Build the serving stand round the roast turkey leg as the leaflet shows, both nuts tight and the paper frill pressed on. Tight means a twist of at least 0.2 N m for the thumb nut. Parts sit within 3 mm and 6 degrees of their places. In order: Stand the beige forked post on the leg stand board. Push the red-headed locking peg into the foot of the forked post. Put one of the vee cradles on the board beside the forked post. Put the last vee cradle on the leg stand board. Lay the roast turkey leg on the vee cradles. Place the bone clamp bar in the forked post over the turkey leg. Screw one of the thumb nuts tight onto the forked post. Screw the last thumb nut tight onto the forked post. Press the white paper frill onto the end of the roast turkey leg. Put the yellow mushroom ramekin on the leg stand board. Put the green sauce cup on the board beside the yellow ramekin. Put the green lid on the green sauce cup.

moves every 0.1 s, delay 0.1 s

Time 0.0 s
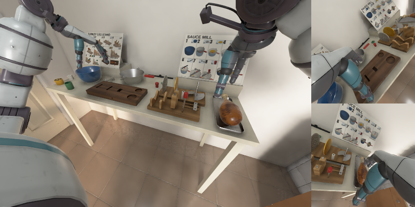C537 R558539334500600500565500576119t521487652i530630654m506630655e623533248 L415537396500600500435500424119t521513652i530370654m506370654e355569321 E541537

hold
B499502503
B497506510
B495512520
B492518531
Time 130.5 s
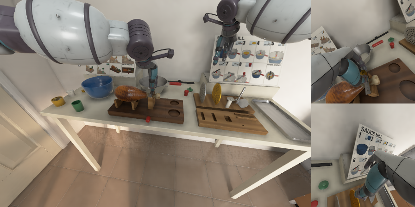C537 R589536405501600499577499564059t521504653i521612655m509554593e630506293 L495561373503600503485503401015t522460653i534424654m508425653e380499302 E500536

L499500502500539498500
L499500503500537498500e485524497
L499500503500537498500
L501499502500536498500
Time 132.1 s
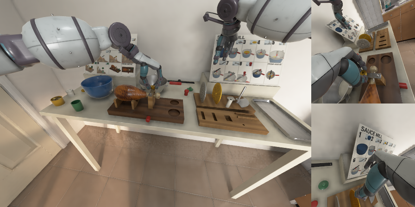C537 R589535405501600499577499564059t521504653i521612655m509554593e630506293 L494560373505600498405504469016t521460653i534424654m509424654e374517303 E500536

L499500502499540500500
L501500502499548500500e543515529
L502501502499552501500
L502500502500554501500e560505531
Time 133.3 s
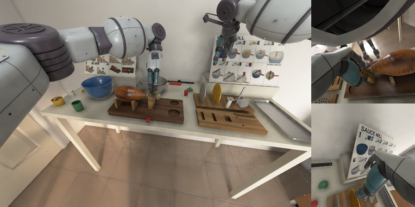C537 R589536405501600499577499564059t521504653i521612655m509554593e630506293 L495561374497600495495505600015t521460653i534424654m509424654e425508323 E500536

L500500500501523502500t500494499i500503499m500503499e528464490
L499499500501515501500t500499500i500501500m500501500e519478495
L499499500500508501500t500501500i500499500m500499500
hold
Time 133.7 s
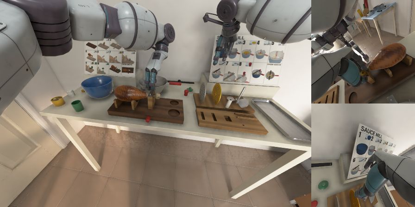C537 R589536405501600499577499564059t521504653i521612655m509554593e630506293 L495561374495600497526504596016t522461653i534424654m509424654e436493320 E500536

L500500500i500499500m500499500
Lt500501500i500499500m500498500
Lt500503500i500496500m500496500
Lt500507500i500493500m500491500
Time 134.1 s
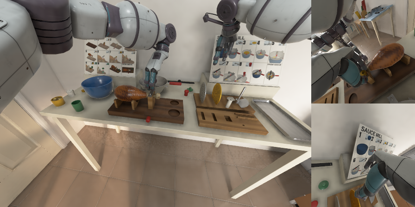C537 R589536405501600499577499564059t521504653i521612655m509554593e630506293 L495561373494600497528505596019t521462653i534422654m509422654e437492320 E500536

Lm500493500
Lm500497500
L500498500501495500500
L499494501502477500500e483505501
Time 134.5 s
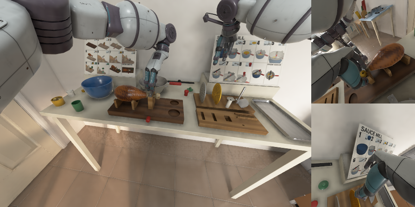C537 R589536405501600499577499564059t521504653i521612655m509554593e630506293 L495561373494600497528505596033t521469653i534415654m509415654e437492320 E500536

L498490501502458501500e466513501
L496492501502448501500e451516498
L496495500502446500500e440520495
L497497499503445499500e432526493
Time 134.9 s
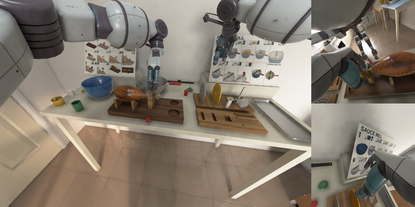C537 R589536405501600499577499564059t521504653i521612655m509554593e630506293 L494558374493600498482501598033t521469653i534415654m509415654e427496320 E500536

L498499498503445499500e427531487
L498499498503445499500
L499498498503445498500e439496472
L499498497503445498500
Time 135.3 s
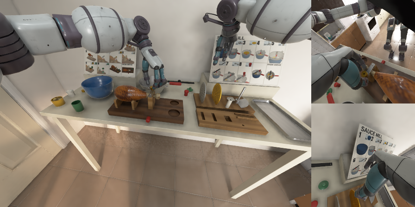C537 R589536405501600499577499564059t521504653i521612655m509554593e630506293 L494558373493600498420496560033t521469653i534415654m509415654e401504315 E500536

L500499497503446498500e455472464
L500499498503450498500
L501499498503454498500e481457467
L501500498503459498500
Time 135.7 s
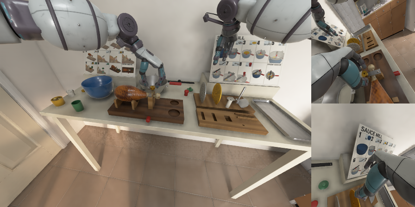C537 R589535405501600499577499564059t521504653i521612655m509554593e630506293 L494557373495600498401494490033t521469653i534415654m509415654e385494303 E500536

L501499498503464498500e504451473
L501500498502468499500
L501499499502470500500e518456480
L501500499501471500500e513473488
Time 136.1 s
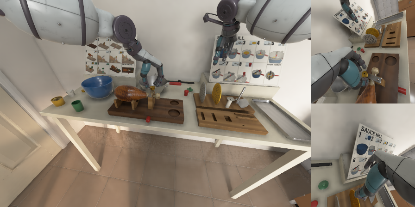C537 R589536405501600499577499564059t521504653i521612655m509554593e630506293 L494557372497600498419497442033t521469653i534415654m509415654e386475292 E500536

L501500499501471500500e507488495
L500501499501470500500e505495499
L500501500502468501500e507499504
L501501500502464501500e509506511
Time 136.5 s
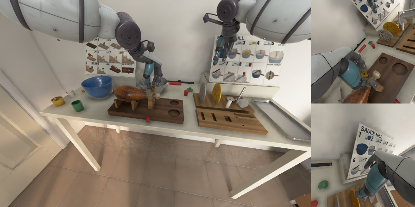C537 R589536405501600499577499564059t521504653i521612655m509554593e630506293 L494557372498600498448497414033t521469653i534415654m509415654e389468290 E500536

L502500500502460501500e511515519
L502500501502455501500e516526529
L502501502501450501500e523536538
L502501502501446501500e530544543
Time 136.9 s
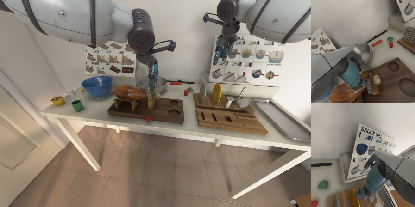C537 R589536405501600499577499564059t521504653i521612655m509554593e630506293 L495557372499600499500499400033t521469653i534415654m509415654e393474296 E500536

L502502502501445501500e541533538
L501503501500445501500e550512527
L501504501500446502500t500499500e555496518
L500506500500454502500t500496500i500503500m500503500e548497514
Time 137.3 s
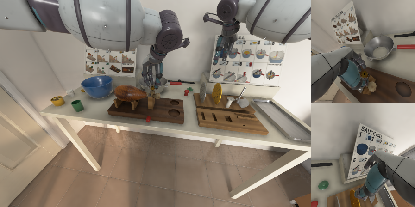C537 R589536405502600499577499564059t522504653i521612655m509554593e630506293 L495557373502600500568498427033t521469653i534415654m509415654e407486310 E500537

L500509501500466502500t500492500i500507500m500507500e535504512
L499509501499478502500t500494500i500509500m500509500e521506508
L499505501499487501500i500504500m500504500
L500501500500496501500t500497500i500504500m500498500
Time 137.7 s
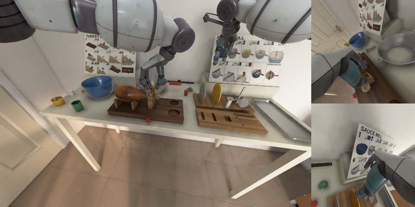C537 R589536405501600499577499564059t521504653i521612655m509554593e630506293 L495560373501600500595499469021t521463653i534422654m509421654e420487314 E500536

L500499499500503501500t500499500i499500500m500501500
L500500499500521500500t501496499i499502499m500504499
L501500498500542500500m500504499e464495488
L499500498500556500500i500503499
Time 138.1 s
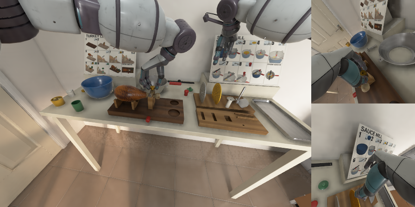C537 R589536405501600499577499564059t521504653i521612655m509554593e629506293 L495561373500600500593500463018t522461653i533424654m509423654e419487314 E500536

L499500497500560500500t500495498e440503480
L498500498500560499500t499494498m500503499e435511478
L498499498501560498500t499493498i499504499m500504499
L498499498501556498500t499492498i499505499e441525479
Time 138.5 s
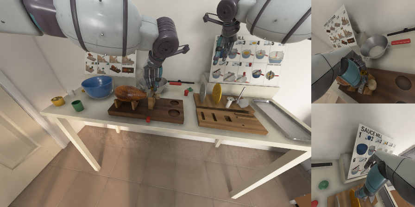C537 R589536405501600499577499564059t521504653i521612655m509554593e630506293 L495561372499600499540500408016t523460652i534424654m509423654e399488308 E500536

L497500499500552498500t499491498m499505498
L498500499500548498500i499506499m499506498e461525485
L498500500500544498500
L498499500500541498500
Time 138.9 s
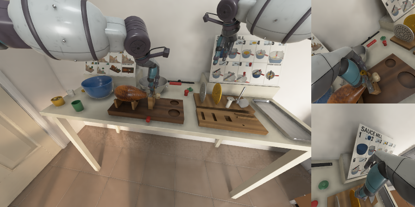C537 R589536405501600499577499564059t521504653i521612655m509554593e630506293 L495561372498600500468499405015t522460652i534424654m509423654e380497301 E500536

L498500500500540498500t499491497i499505498e484528498
L498500501499539499500
L498500502499538499500
L499500502499538499500e504527511
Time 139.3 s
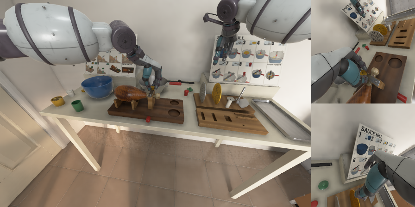C537 R589536405501600499577499564059t521504653i521612655m509554593e630506293 L494560372499600501423500436015t522460652i533425654m508424654e374507300 E500536

L498500502499540499500
L499500501499543500500
L499501502499545500500e528526524
L501500502499550500500
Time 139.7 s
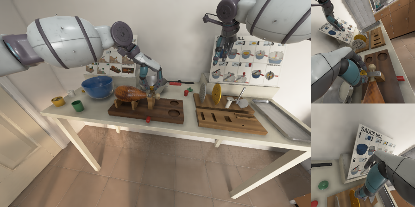C537 R589536406501600499577499564059t521504653i521612655m509554593e630507293 L493561373500600501401500486015t522460652i533425654m508424654e377519306 E500536

L501500502499555500500e550514531
L501500502499559501500
L502499502500560501500e563501529
L503499501500561502500
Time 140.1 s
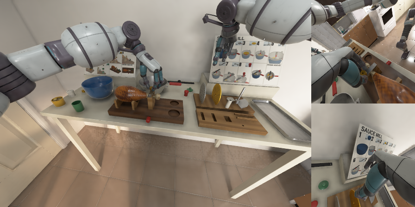C537 R589536406502600499577499564059t521504653i521612655m509554593e630507293 L493562373501600501417500556015t522460652i533425654m508424654e394526316 E500536

L503499501500560502500e565488521
L503499501499553503500e554466510
Re500500500 L502499500500543503500e542441500
L501499499501537502500t498491498e536432493
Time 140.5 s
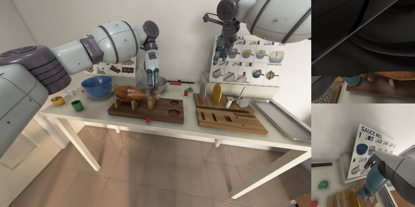C537 R589536405501600499577499564059t521504653i521612655m509554593e630506293 L494561374502600500483500598015t522460652i533425654m508424654e417521324 E500536

L500498499501529502500t499495499i500503499m500503499e531443491
L499498500500518502500t500499500i500501500m500501500e522466494
L499498501500509501500t501500500i500499500m500499500
Lt500500499
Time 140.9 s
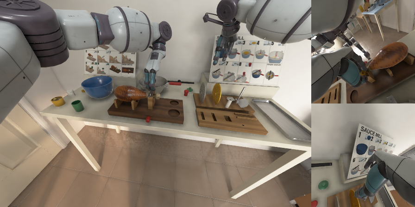C537 R589536405501600499577499564059t521504653i521612655m509554593e630506293 L494561374500600500523500597016t521461653i534425654m508424654e428500321 E500536

Lt500501500i500499500m500499500
Lt500501500i500499500m500499500
Lt500505500i500495500m500495499
Lt500507500i500492500m500492499
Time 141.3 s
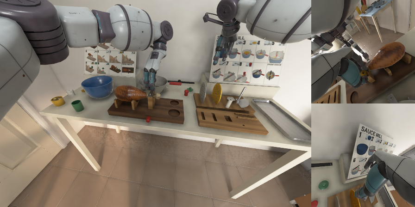C537 R589536405501600499577499564059t521504653i521612655m509554593e630506293 L494560374500600500526500597019t522462653i534423654m508422655e429499321 E500536

hold
L500500500500497500500m501497500
L500497500500479500500t500501501m501500501e491497498
L499492501500458500500
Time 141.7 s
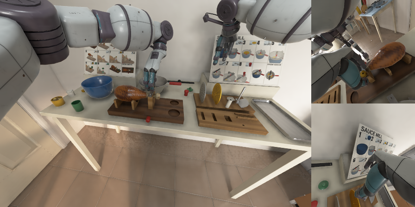C537 R589536405501600499577499564059t521504653i521612655m509554593e630506293 L494560373500600500525500597033t522469653i534415654m509414654e429499321 E500536

L497491501500445500500e461492489
L497493499500443499500e448497486
L498496498500443498500e437510485
L498498498500443498500e434513482
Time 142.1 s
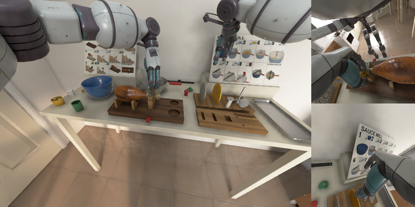C537 R589536405501600499577499564059t522504653i521612655m509554593e630506293 L494558374498600501461498592034t522469654i534415654m509415655e416497318 E500537

L498499499500443498500
L499498498500442498500e444484467
L500498497500443497500e452472462
L501498496501445497500e465461461
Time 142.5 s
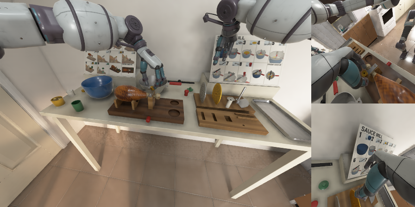C537 R589536405501600499577499564059t521504653i521612655m509554593e630506293 L493558373497600500407498537034t522469654i534415654m509415655e393497309 E500536

L501498497501452497500e480457464
L501498498501463498500
L501500499501471499500
L501500499501474499500
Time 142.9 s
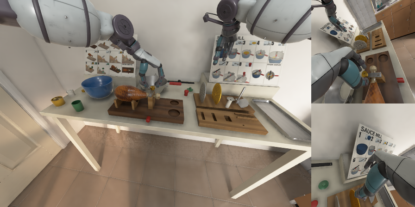C537 R589535405501600499577499564059t521504653i521612655m509554593e630506294 L494557373499600499404499472034t522469654i534415654m509415655e385481296 E500536

L501500499501474500500e510467482
L501499498501474500500e504481488
L501500498501474500500e499494494
L500500499501474500500e497499497
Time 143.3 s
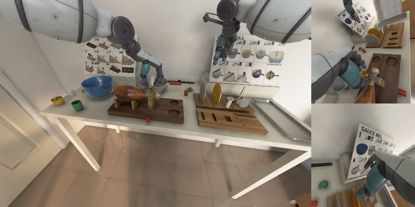C537 R589536405501600499577499564059t521504653i521612655m509554593e630506293 L494557372500600499420499439034t522469654i534415654m509415655e388469289 E500536

L501500500501474500500e501499500
L502500500500473500500e506497502
L502500499500469501500e511496504
L502500500501465501500e513500509
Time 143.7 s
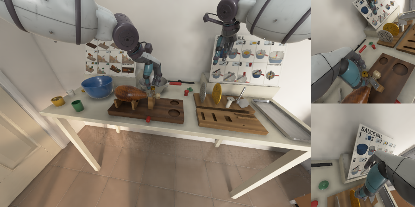C537 R589536405501600499577499564059t521504653i521612655m509554593e630506293 L494557372501600499447500415034t522469654i534415654m509415655e388469289 E500537

L502500500501461501500e514509517
L502501501500455501500e518520527
L502501501500448501500e526531537
L502501502500443501500e534540544
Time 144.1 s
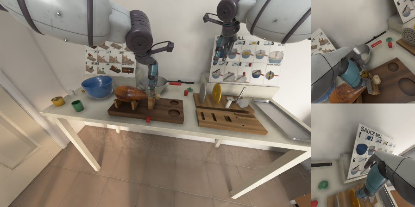C537 R589536405501600499577499564059t521504653i521612655m509554593e630506293 L495557372501600499498499400034t522469654i534415654m509415655e393473295 E500536

L503501502500441502500e546532541
L502503502499441502500
L502505501499443503500t500497500i500501500m500502500e560498520
L501508500499455503500t500494500i500504500m500505500e549496513
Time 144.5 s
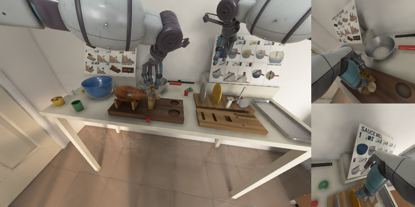C537 R589536405502600499577499564059t521504653i521612655m509554593e630506293 L495558373502600500570498429034t522469654i534415654m509415655e408484309 E500536

L500509500500469503500t500494500i500508501m500506500e535499509
L499507500499481502500t500495500i500504500m500506500
L499503501499489501500t500495500i500505500m500506500
L500500500500498500500t500499499i500502499m500501499
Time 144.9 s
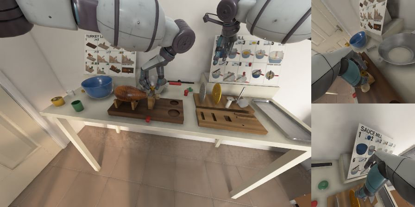C537 R589536405501600499577499564059t521504653i521612655m509554593e630506293 L495561373500600500595500470021t522463654i534421655m509421655e422484314 E500536

L501500499500508500500t500496498i499503499m500501498
L501500499500528500500t500494498i499503499m499502498e479495492
L500500499500547500500
L499499497500557500500t500494498i500504499m500503499
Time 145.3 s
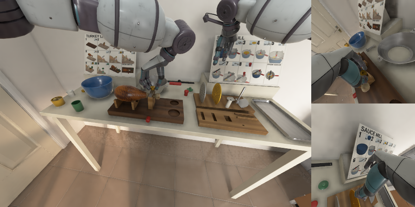C537 R589536405501600499577499564059t521504653i521612655m509554593e630506293 L495561373500600500591500459017t522461653i533424654m509422654e419484313 E500536

L498499497500558499500t500492498i500505499m500504499e436522487
L498500498501558499500t500491498m500505499
L498500499501558498500t500490498e435529481
L498500499500555498500i499506498m500506498
